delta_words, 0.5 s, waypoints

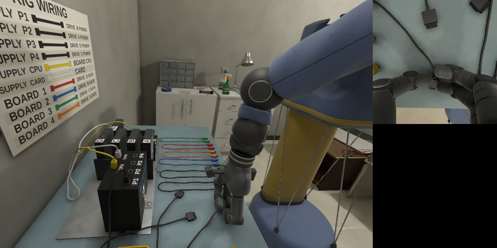R 142 421 341, -6 100 -1, -6 0 100, 5, tips 0 -16 158, 15 8 159, -15 14 160. Base. Camera 1231, 3 41 91, 100 -7 0

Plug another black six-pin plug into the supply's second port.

R left 1 down 6 tipnear 3 close 5t500504498i500499500m500496498 B500500500
